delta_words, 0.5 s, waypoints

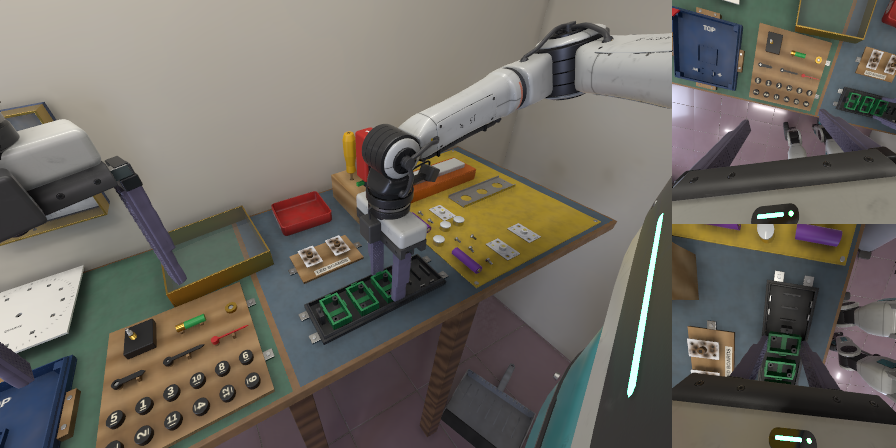R 58 444 382, 0 100 0, 44 0 -90, 60. L -243 231 177, 0 100 0, 67 0 75, 128. Base. Camera 474, -5 62 78, 100 9 0

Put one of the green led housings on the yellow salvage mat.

R right 16 up 44 away 13 tipaway 0 close 16 L right 0
